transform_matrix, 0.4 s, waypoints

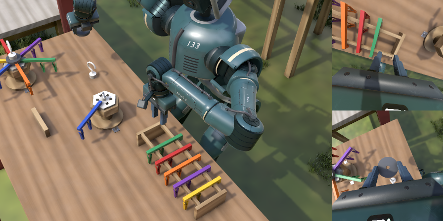R 346 -360 978, -9 -51 -85, -98 17 0, 52. L 334 166 932, 1 -1 -100, 10 -99 1, 32. Base. Camera 809 874 1892, -39 -55 -74, -82 57 1
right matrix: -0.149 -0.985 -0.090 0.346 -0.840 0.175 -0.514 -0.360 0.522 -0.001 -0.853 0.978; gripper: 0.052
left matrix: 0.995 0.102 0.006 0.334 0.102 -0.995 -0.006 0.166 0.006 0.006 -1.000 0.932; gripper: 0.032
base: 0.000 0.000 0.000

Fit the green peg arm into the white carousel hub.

right matrix: -0.149 -0.985 -0.090 0.346 -0.839 0.174 -0.515 -0.360 0.523 -0.001 -0.852 0.978; gripper: 0.042
left matrix: 1.000 0.002 -0.001 0.301 0.002 -1.000 -0.001 0.216 -0.001 0.001 -1.000 0.891
